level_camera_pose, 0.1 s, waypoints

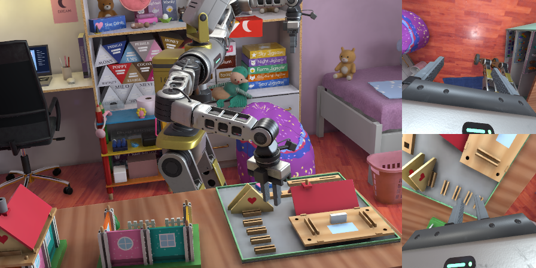R 156 670 1194, 10 99 10, 72 0 -69, 26. L 383 457 2157, 0 100 0, -24 0 -97, 110. Base. Camera 1608, -2 36 93, 100 6 0
R539668549510599510572500431026 L596614789500600500476500403110 B500500500

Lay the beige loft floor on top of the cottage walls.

R555670552515598510555500416026
